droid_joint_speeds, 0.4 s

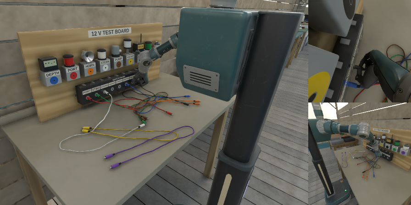R joints 85 45 -122 76 -116 46 -18, 656 -296 64, 52 40 -76, -8 -86 -50, 0, tips 17 36 106, 18 57 108, 7 45 62, -10 43 56, -22 42 50. Torso joints 757. Base. Camera -170 574 557, 53 -71 -46, -78 -62 5

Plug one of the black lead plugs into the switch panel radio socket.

[0.00, -0.05, 0.02, -0.09, 0.08, 0.02, -0.08, 1.00, 0.000, 0.000, 0.000, 0.000, 0.000, 0.000, 0.000, 0.000, 0.000, 0.000, 0.000, 0.000, 0.000, 0.000, 0.000, 0.000, 0.000, 0.000, 0.000]
